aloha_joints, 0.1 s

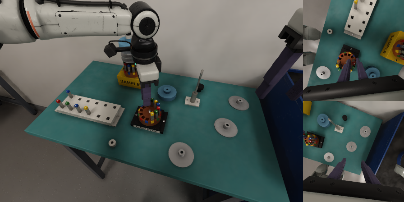R joints 113 57 -87 108 109 -107 54, 404 -269 228, 0 0 -100, 0 -100 0, 60. L joints 102 18 -102 86 102 -83 -5, 482 53 88, 0 0 -100, 95 32 0, 21. Torso joints 346. Base. Head 5 49. Camera 148 6 463, 66 5 -75, 8 -100 0
[1.779, 0.315, -1.773, 1.510, 1.777, -1.452, -0.081, 0.16, 1.973, 0.987, -1.526, 1.879, 1.909, -1.864, 0.946, 0.47, 0.346, 0.000, 0.000, 0.000, 0.081, 0.849]

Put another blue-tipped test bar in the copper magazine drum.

[1.794, 0.316, -1.761, 1.508, 1.789, -1.469, -0.083, 0.16, 1.973, 0.987, -1.526, 1.880, 1.909, -1.864, 0.947, 0.47, 0.346, 0.000, 0.000, 0.000, 0.081, 0.849]
